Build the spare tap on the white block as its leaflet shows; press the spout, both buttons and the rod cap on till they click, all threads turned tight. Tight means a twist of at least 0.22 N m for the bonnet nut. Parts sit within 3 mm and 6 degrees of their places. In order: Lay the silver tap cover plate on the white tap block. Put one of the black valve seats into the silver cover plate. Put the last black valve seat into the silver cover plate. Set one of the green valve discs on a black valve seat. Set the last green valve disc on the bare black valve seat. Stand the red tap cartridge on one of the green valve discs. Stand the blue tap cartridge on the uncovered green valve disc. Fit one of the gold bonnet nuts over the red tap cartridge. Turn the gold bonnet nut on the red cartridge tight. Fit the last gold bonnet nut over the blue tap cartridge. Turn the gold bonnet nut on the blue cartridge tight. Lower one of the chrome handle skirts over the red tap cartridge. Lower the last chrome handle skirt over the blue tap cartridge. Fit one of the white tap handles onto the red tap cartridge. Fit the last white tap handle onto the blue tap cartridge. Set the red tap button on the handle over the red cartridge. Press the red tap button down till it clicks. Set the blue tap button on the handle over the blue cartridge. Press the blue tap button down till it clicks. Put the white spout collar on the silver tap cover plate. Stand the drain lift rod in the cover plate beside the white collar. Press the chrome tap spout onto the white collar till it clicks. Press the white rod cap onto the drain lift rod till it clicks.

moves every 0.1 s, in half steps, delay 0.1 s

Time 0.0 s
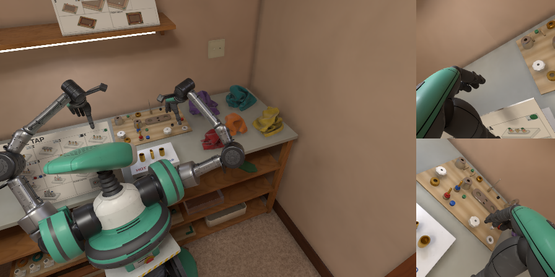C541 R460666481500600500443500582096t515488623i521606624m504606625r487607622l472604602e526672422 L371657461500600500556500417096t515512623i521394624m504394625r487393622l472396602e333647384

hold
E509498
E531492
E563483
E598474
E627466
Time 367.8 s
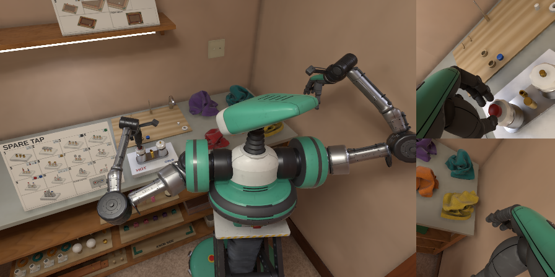C541 R609634467500600500495500600096t515488623i521606624m504606625r487607622l472604602e661632393 L418694464497600498528499404017t515469624i524437625m506437625r490460566l479461560e424673361

Lt500496500i500505500m501504500
Lt500496500i500505500m500504500
Lt500496500i500505500m500504500
Lt500496500i500505500m500504500
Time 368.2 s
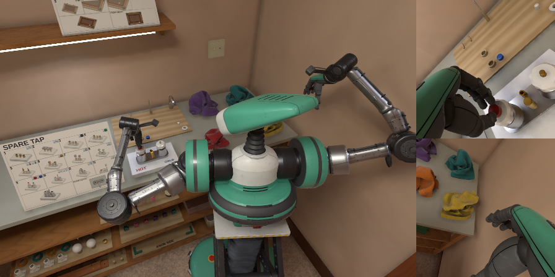C541 R609634467500600500495500600096t515488623i521606624m504606625r487607622l472604602e661632393 L418694464497600498528499404008t515464624i524442625m506441625r490460566l479461560e424673361

Lt500496500i500505500m500504500
Lt500496500i500505500m500504500
L500500500t500496500m500505500
L500506500t500499500i500501500m499500500
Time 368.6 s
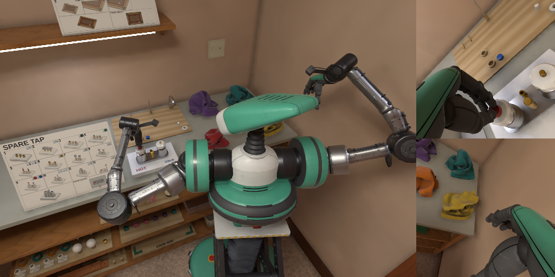C541 R609634467500600500495500600096t515488623i521606624m504606625r487607622l472604602e661632393 L418694464497600498528499404000t515460624i524447626m506445625r490460566l479461560e424673361

L500510500t500495498i499504499m500502499r500500499l500500499
L500512500t500492497i499505498m500503498r500500497l500500497
L501514498m500504499l501500497
L501518498r500500497
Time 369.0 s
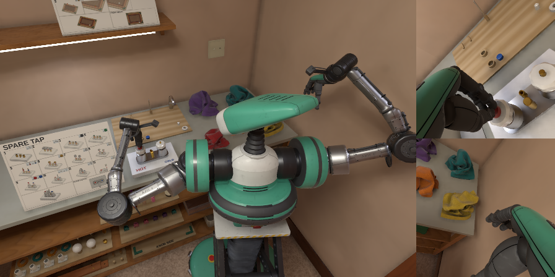C541 R609634467500600500495500600096t515488623i521606624m504606625r487607622l472604602e661632393 L418695464497600499528500404000t515458624i524450625m506448624r490460564l479461558e425673360

L500522497r500500497l501499498
L498524499l500500498
L497530498r500500497l500500498
L496534499l500500498
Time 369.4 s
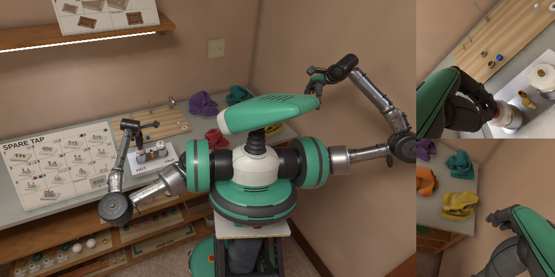C541 R609634467500600500495500600096t515488623i521606624m504606625r487607622l472604602e661632393 L418695464496600499528500404000t514458624i524450625m506449624r490460561l479460555e425673360

L496502502498500499500
L494502501r500499498l500499498
hold
Ll500499499
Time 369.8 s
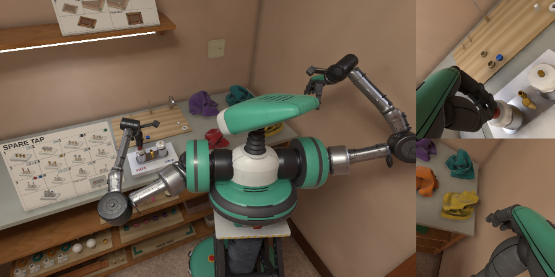C541 R608634467500600500495500600096t515488623i521606624m504606625r487607622l472604602e661632393 L418695464497600499528500404000t515457624i524450625m506449625r490460559l479460553e425673360

Lr499498499
hold
L498504499498500499500t501495499i498503499m500502499
Lt500501500i499497500m500497500r500500502l500500501
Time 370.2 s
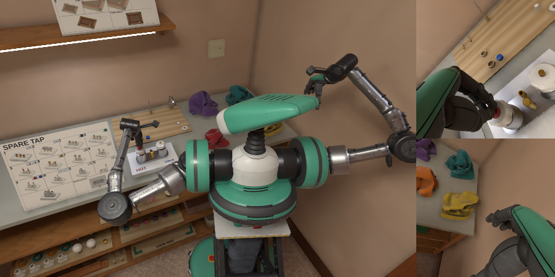C541 R609634467500600500495500600096t515488623i521606624m504606625r487607622l472604602e661632393 L418695464497600499528500404000t515457623i524450625m506449625r490458557l478459552e425673360

L498502499t500512501i500488501m500487501r501503503l500500503
L498498499t500520500i500481500m500482500r500500505l501503505
L498490499i500481500m500483500r500501504l501502506
L497474500500498500500t500512500
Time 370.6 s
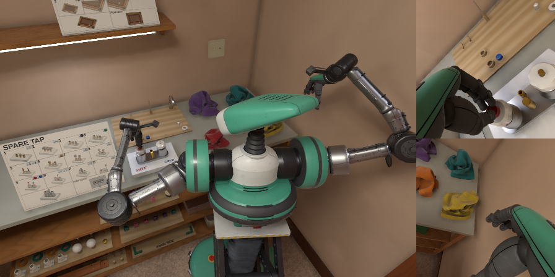C541 R609634467500600500495500600096t515488623i521606624m504606625r487607622l472604602e661632393 L418695464497600498528499404019t515469624i524436626m506435625r490459561l479461556e425672360

L498464506500496500500i500496500m500497500r500500502l500500502
L499474527500492500500r500500502
L498496552500490500500r500500502
L495522578501488498500r500500502e467480565
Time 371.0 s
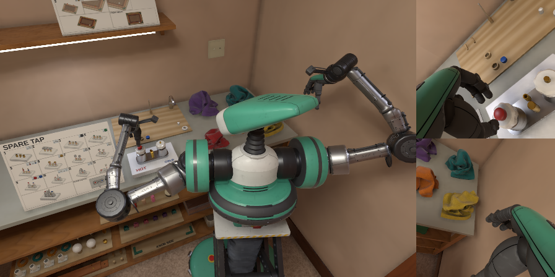C541 R609633467500600500495500600096t515488623i521606624m504606625r487607622l472604602e661632393 L417690467497600498532499405034t515478624i524429625m506429625r490460564l479461559e421670366

L494540592501488498500e466484573
L492552601501486498500r500500501e468484587
L493556603503484500500
L494560602503484500500
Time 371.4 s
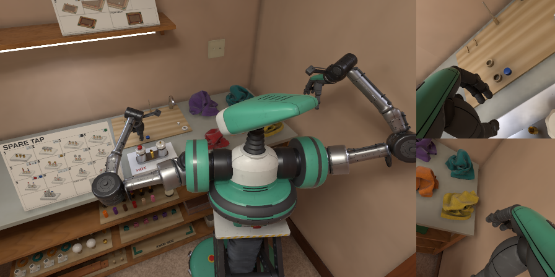C541 R609633467500600500495500600096t515488623i521606624m504606625r487607622l472604602e661632393 L416698486499600498540499409034t515478624i524429625m506429625r490460566l479461559e415666383

L494560599503486500500
L494554589503486500500
L495548578502488501500
L496540560502490501500
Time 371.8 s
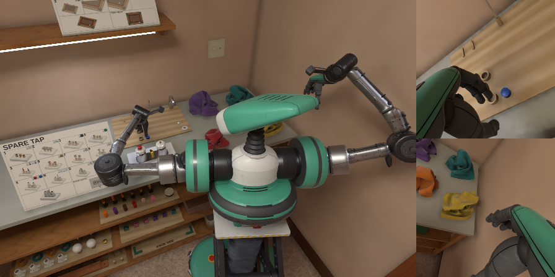C541 R609634467500600500495500600096t515488623i521606624m504606625r487607622l472604602e661632393 L415710505500600499549499413034t515478624i524429625m506429625r490460566l479461559e413664401

L496534545503492500500
L497526526
L499518512502498501500
hold
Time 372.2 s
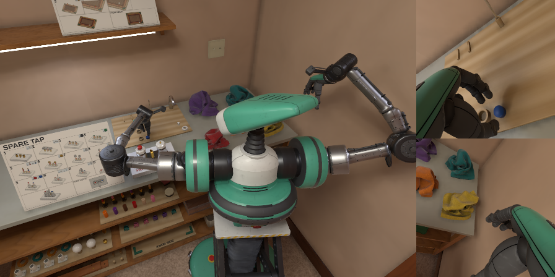C541 R609634467500600500495500600096t515488623i521606624m504606625r487607622l472604602e661632393 L415716513501600500553499415034t515478624i524429625m506429625r490460566l479461559e413664408

hold
hold
hold
R500500500 L500506500
L500514500
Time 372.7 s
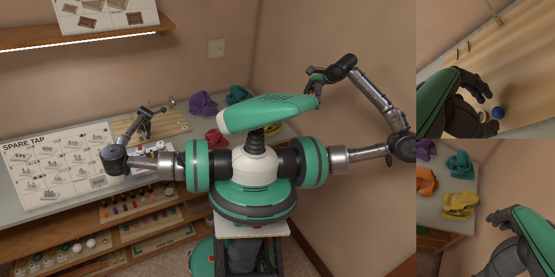C541 R609634467500600500495500600096t515488623i521606624m504606625r487607622l472604602e661632393 L415717513500600500553500415034t515478624i524429625m506429625r490460566l479461559e413665408

L500524500
L500530500
L500530500500498500500
L500524500
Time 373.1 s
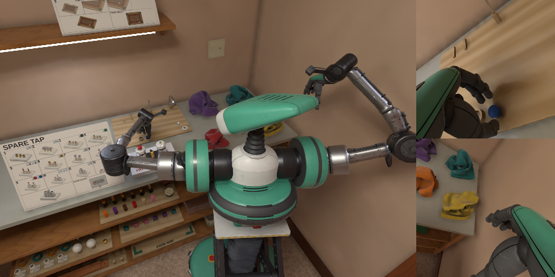C541 R609634467500600500495500600096t515488623i521606624m504606625r487607622l472604602e661632393 L415722513500600500553500415034t515478624i524429625m506429625r490460566l479461559e413665408

L500516500
L500510500
hold
hold
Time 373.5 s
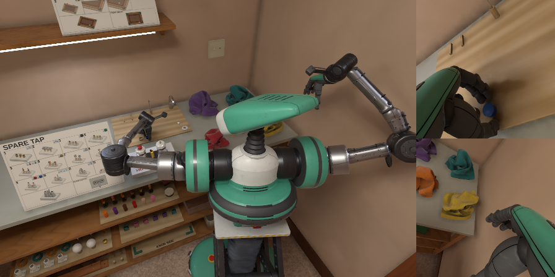C541 R609634467500600500495500600096t515488623i521606624m504606625r487607622l472604602e661632393 L415725514500600500554500416033t515478624i524430625m506429625r490460566l479461559e413665408

Lt500499500
hold
Lt500498500i500502500m500502500
Lt500492500i500505500m500508500
L501502498t500490500m500507500
Lt500495500i500505500
L500502500t501495500i500505500m500504500
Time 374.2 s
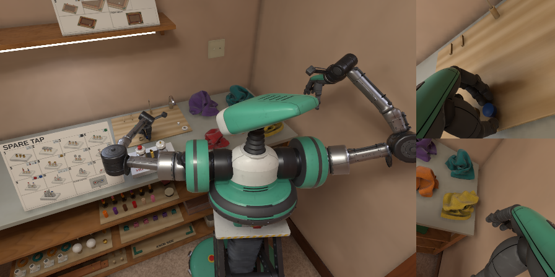C541 R609634467500600500495500600096t515488623i521606624m504606625r487607622l472604602e661632393 L415724513500600500554500416023t514472625i524434625m506436625r490460566l479461559e413665408

L499502502t501499500i500501500m500500501
Lt501494498i500502499m500502499r500500499
Lt501489497i499504499m500505498r500500497l501499498
Lt501487497i499505499m500506498
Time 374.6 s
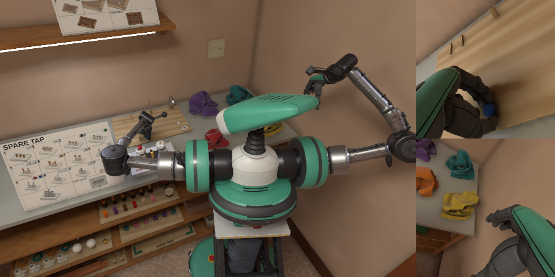C541 R609634467500600500495500600096t515488623i521606624m504606625r487607622l472604602e661632393 L415725513500600500554500416018t515470624i524437625m506437625r490460566l479461559e413665408

L500498500m500506498r500500497l501499497
L500492500t500490498r500500497
L500484500500504500500l500500498
L502474497502506501500t500491497i499505498r500500497l500500498
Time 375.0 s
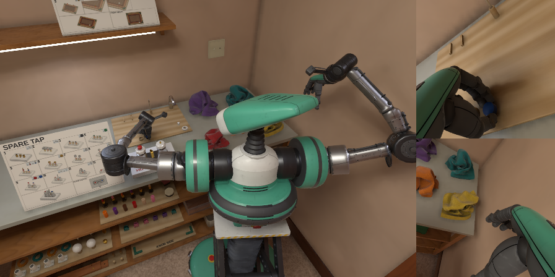C541 R609634467500600500495500600096t515488623i521606624m504606625r487607622l472604602e661632393 L415724514500600500554500416015t515468624i523438625m506438625r490460562l479460556e413665408

L507468488502510501500l500500498
L514464478500512500500
L520462468498514499500i500504499r500499497l500499498
L528458461500518500500
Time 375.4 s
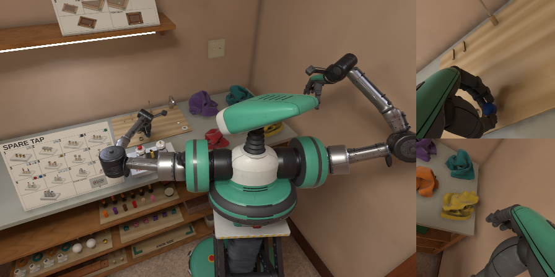C541 R609634467500600500495500600096t515488623i521606624m504606625r487607622l472604602e661632393 L417717511500600500547501412015t515468624i523438625m506438625r490460559l479460554e413665403

L535454451500522500500
L539450444500524500500r500499498l500499498
L542444436498526499500e502508438
L546440432500530497500e508512438
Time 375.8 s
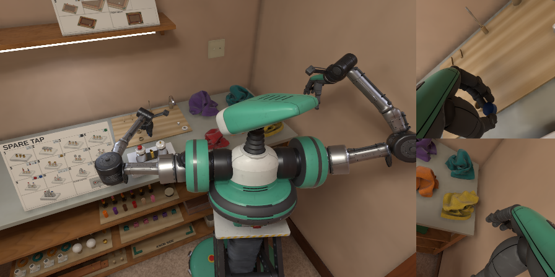C541 R609634467500600500495500600096t515488623i521606624m504606625r487607622l472604602e661632393 L424708500499600501534501406015t515468624i524438625m506438625r490458557l478459551e413664391

L553438425500532497500r499498499e512514436
L554436421498534499500e514514437
L551442425498532499500
L545450436498528499500
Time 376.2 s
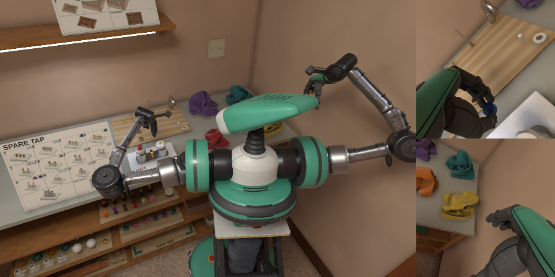C541 R609634467500600500495500600096t515488623i521606624m504606625r487607622l472604602e661632393 L434695485500600501512501401015t515468624i524438625m506438625r490457555l478458551e416668379

L537462450498522499500
L528472461498516499500
L517488475498510499500
L508502486498508499500
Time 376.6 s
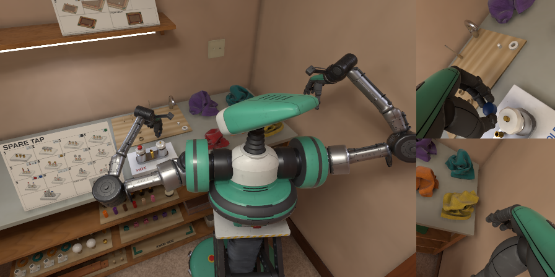C541 R609634467500600500495500600096t515488623i521606624m504606625r487607622l472604602e661632393 L441688475500600501498501400015t515468624i524438625m506438625r490457555l478458551e418669374

hold
hold
hold
hold
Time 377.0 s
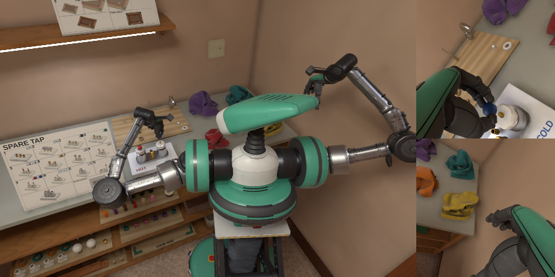C541 R609634467500600500495500600096t515488623i521606624m504606625r487607622l472604602e661632393 L441689474500600500495500400015t515468624i524438625m506438625r490457555l478458551e418669373

L500506500502500501500
L501516498505500504500
L501528496505500504500
L501534496505500504500
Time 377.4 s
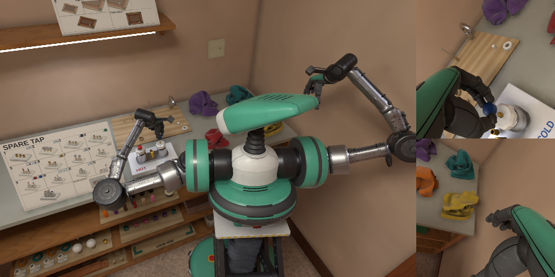C541 R609634467500600500495500600096t515488623i521606624m504606625r487607622l472604602e661632393 L441692474498600503495503400015t515468624i524438625m506438625r490457555l478458551e419670370

L500534497
L500526500
L500518500
L500512500
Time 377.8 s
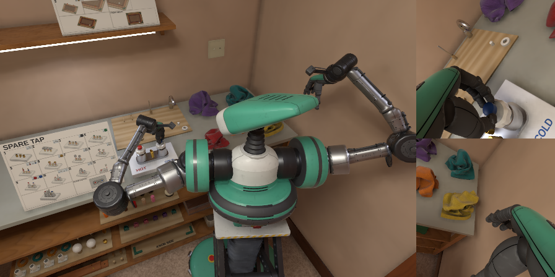C541 R609634467500600500495500600096t515488623i521606624m504606625r487607622l472604602e661632393 L441697474497600504495504400015t515468624i524438625m506438625r490457555l478458551e420670368

hold
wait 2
Lt500495499i499502499m500503499
L500498500t500499500i500500501m500501500
L500494500t500501500i500499500m500499500
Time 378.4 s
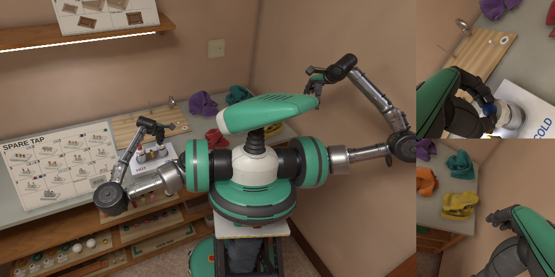C541 R609634467500600500495500600096t515488623i521606624m504606625r487607622l472604602e661632393 L441698474497600504495504400016t515469624i524438625m506438625r490457555l478458551e420670367

L500492500t500501500i500498500m500498500
L500488500t500502500m500498500
L500484500i500498500e497508510
L500482500e497508510
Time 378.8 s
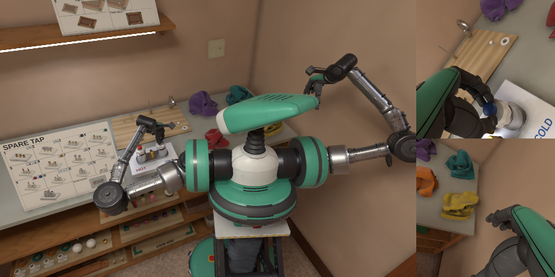C541 R609634467500600500495500600096t515488623i521606624m504606625r487607622l472604602e661632393 L441696474497600504495504400020t515471624i524436625m506435625r490457555l478458551e420670368

L500486500t500501500m500498500r500501502l500501501
L500492500t500501500i500499500r500502506l501502505
Lr500502504l500501504
Lt500501500r500502507l501501506
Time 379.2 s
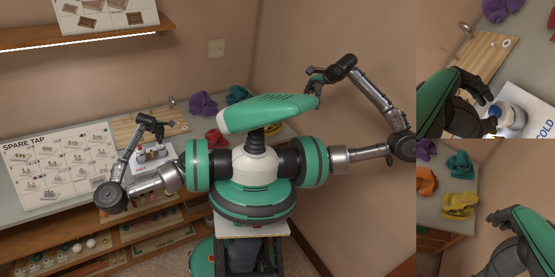C541 R609634467500600500495500600096t515488623i521606624m504606625r487607622l472604602e661632393 L441694474497600504495504400023t515472624i524435625m506434625r490459560l478460554e420671369

hold
Lt500498500i500502500m500503500r500501505l501501504
Lt500496500i500504500m500505500
Lm500505500
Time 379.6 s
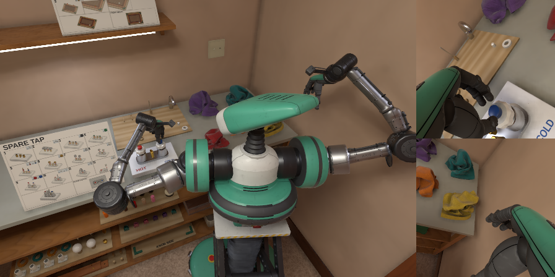C541 R609634467500600500495500600096t515488623i521606624m504606625r487607622l472604602e661632393 L441694474497600504495504400020t515470624i524436625m506436625r490460565l479461559e420671369

Lt500496500i500504500m500505500
Lt500496500i500504500m500505500
Li500504500m500505500
Lt500496500i500504500m500506500
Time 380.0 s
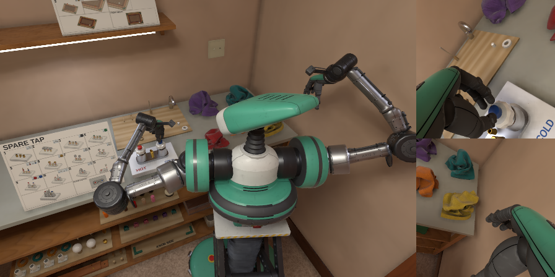C541 R609634467500600500495500600096t515488623i521606624m504606625r487607622l472604602e661632393 L441694474497600504495504400010t515466624i524441625m506442626r490460566l479461559e420671369

Lt500496500i500504500m500506500
Lt500496500i500504500m500506499
Lt500496500i500504500
Lt500496500i500505500m500502500
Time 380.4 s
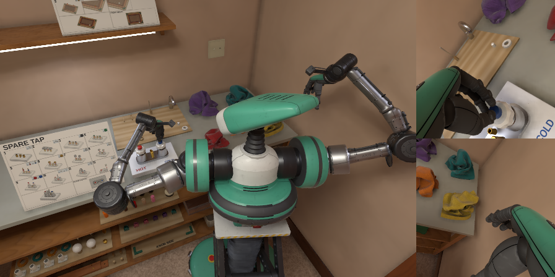C541 R609634467500600500495500600096t515488623i521606624m504606625r487607622l472604602e661632393 L441694474497600504495504400000t515461624i524446625m507449625r490460566l479461559e420671369

L500504500t500496500
L500508500t500499500i500501500m500501500
L501512498t500494498i499503499m499504498r500500499l500500499
L501512498t500492498i499503499r500500497l501500497
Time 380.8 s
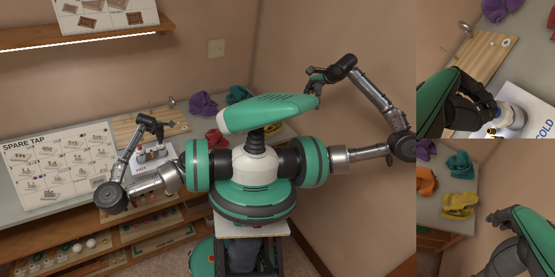C541 R609634467500600500495500600096t515488623i521606624m504606625r487607622l472604602e661632393 L441695474497600504495504400000t515460624i524448625m506450625r490460566l479461559e420671369

L500514500
L500518500t501493498r500500497
L497524500i499503499r500500497l501500497
L496528502
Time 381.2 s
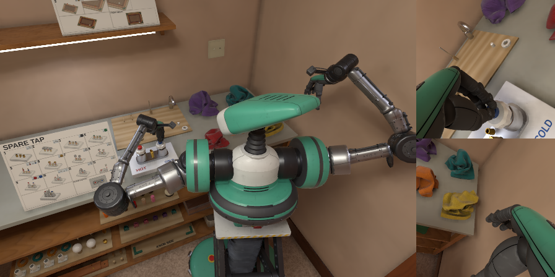C541 R609634467500600501495499600096t515488623i521606624m504606625r487607622l472604602e661632393 L442696474497600505495505400000t515459624i524450625m506451624r490460562l479461556e420670368

L496530502r500500497
L495502503500500500500r500499498l500499498
L495502503498500499500
L495504503498500499500r500499498
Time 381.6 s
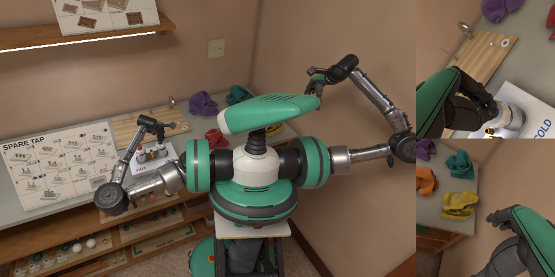C541 R609634467500600500495500600096t515488623i521606624m504606625r487607622l472604602e661632393 L442695474497600505495505400000t515458624i524449625m506451625r490460559l479460553e420670368

Lr500499499l500499499
hold
Lr500499499
Ll500499500
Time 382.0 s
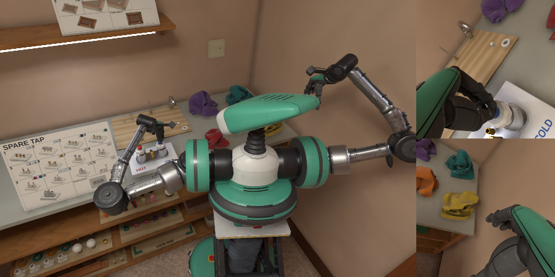C541 R609634467500600500495500600096t515488623i521606624m504606625r487607622l472604602e661632393 L442695474497600504495504400000t515458624i524449625m506451625r490458558l479459552e420670368

L497504500t500498499i500499500m501498500r500499500l500500501
Lt500511500i502487501m501486501r500501504l500500503
L497500500t500522500i501480501m501477501l501503504
L499494502t499525500i500477500m501475500r500501507l500502506
L500480500499498502500i499484499m500479500l500501504
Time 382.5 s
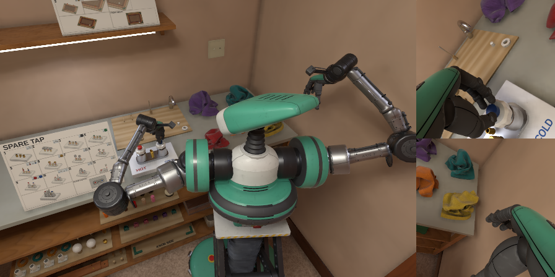C541 R609634467500600500495500600096t515488623i521606624m504606625r487607622l472604602e661632393 L441695474497600504495504400029t515475624i525432626m507430625r491460562l479461556e420670368

L502468501t500508500m499492500
L508468516500496500500l500500501
L514478537498496499500r500500501
L524498560498494499500m500501500
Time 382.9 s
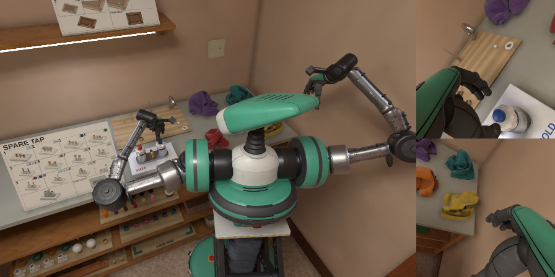C541 R609633467500600500495500600096t515488623i521606624m504606625r487607622l472604602e661632393 L443690477497600503498503400046t515483624i524423625m506422625r490459566l478461559e417668374

L531518577498492499500
L536530587498492499500
L538534591500492500500
L540536592500492500500
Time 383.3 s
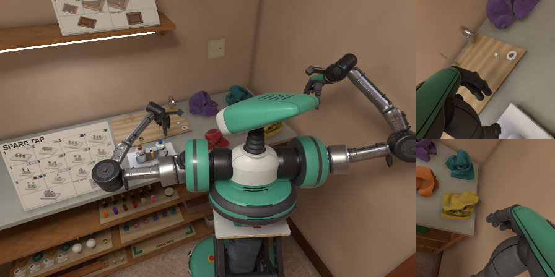C541 R609634467500600500495500600096t515488623i521606624m504606625r487607622l472604602e661632393 L449694491498600501502502400046t515483624i524423625m506423625r490459566l478461559e414664388

L539538594501490498500
L537540592501490498500
L537542590501490498500e515492601
L537544590500492500500
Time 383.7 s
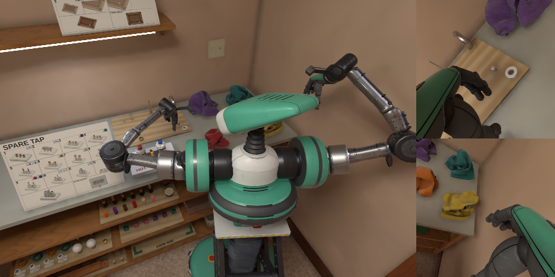C541 R609634467500600500495500600096t515488623i521606624m504606625r487607622l472604602e661632393 L458703512499600501509501400046t515483624i524423625m506423625r490459566l478461559e414662415

L537542590500492500500
L534542583500492500500
L530538572501492498500
L521532557503494500500
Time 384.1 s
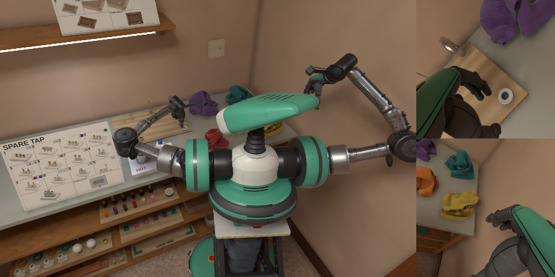C541 R609634467500600500495500600096t515488623i521606624m504606625r487607622l472604602e661632393 L465711529500600500515500401046t515483624i524423625m506423625r490459566l478461559e420662433

L517526544503496500500
L511520529
L505516514500498500500
L500510503
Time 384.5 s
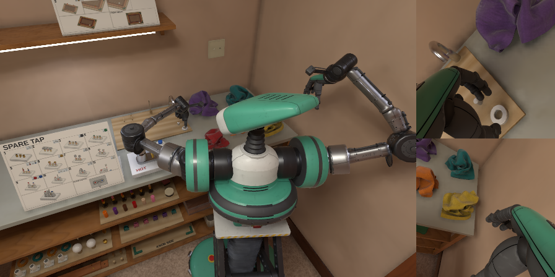C541 R609634467500600500495500600096t515488623i521606624m504606625r487607622l472604602e661632393 L468716535500600500517500401046t515483624i524423625m506423625r490459566l478461559e424663439

hold
hold
hold
R500500500 L498506499
L497514498
